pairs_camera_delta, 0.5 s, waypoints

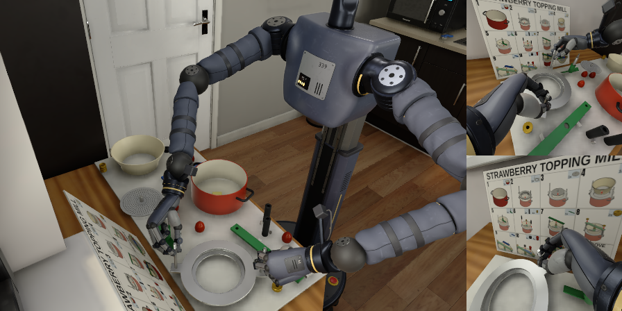R -150 237 883, 37 93 -2, -80 31 -51, 1, tips 15 37 124, 24 54 125, 7 53 126, -10 40 59, -21 40 53. L 79 254 885, -35 18 92, 90 -22 39, 1, tips 15 -39 124, 24 -52 125, 6 -56 125, -10 -41 58, -21 -40 53. Camera 827, 6 -80 -59

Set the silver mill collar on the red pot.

R: position x=+5 y=-92 z=-11 rotation rx=-0.3 ry=+2.1 rz=+1.4 grip=-1 thumb thumb_x=+2 thumb_y=+14 thumb_z=-5 index index_x=-1 index_y=-5 index_z=-2 middle middle_x=-1 middle_y=-7 middle_z=-3 ring ring_x=+0 ring_y=+2 ring_z=-2 little little_x=+0 little_y=+2 little_z=-3 | L: position x=+4 y=-81 z=-24 rotation rx=-0.3 ry=+3.4 rz=+2.5 grip=-1 thumb thumb_x=+2 thumb_y=-14 thumb_z=-5 index index_x=-1 index_y=+5 index_z=-2 middle middle_x=+0 middle_y=+5 middle_z=-3 ring ring_x=-1 ring_y=-1 ring_z=-1 little little_x=+0 little_y=-1 little_z=-2
